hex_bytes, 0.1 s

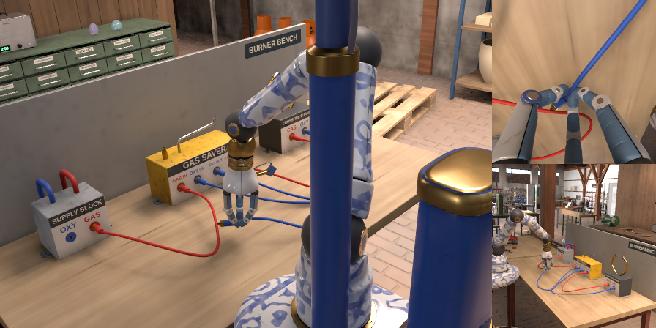R -58 685 1074, -8 100 -3, 6 -2 -100, 3, tips 0 -18 147, 4 1 148, -6 2 149. Base. Camera 743, -3 44 90, 100 6 0

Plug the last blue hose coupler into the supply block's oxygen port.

7DC80A7EB80180080EEE6800800800800800800800800800800800800
